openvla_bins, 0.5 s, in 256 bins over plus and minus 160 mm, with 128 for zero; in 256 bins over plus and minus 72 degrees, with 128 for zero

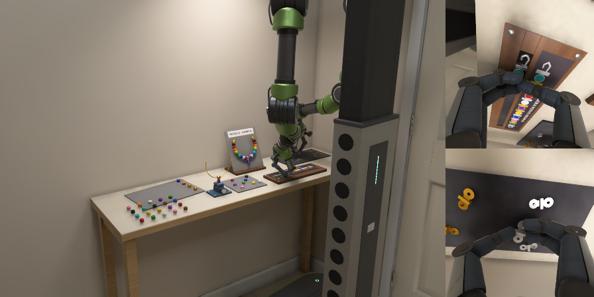R 406 23 2178, 3 97 24, -71 19 -68, 11, tips 0 -14 129, 12 13 130, -12 15 131. L 285 123 1889, 14 93 34, -71 -15 69, 0, tips 0 5 125, 12 -6 125, -12 -4 130. Base. Camera 1487, -1 -96 -29

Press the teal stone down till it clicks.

119 130 89 128 97 119 17 128 128 128 128 128 128 128 128 128 128 111 124 128 128 128 0 128 128 128 128 128 128 128 128 128 128 128 128
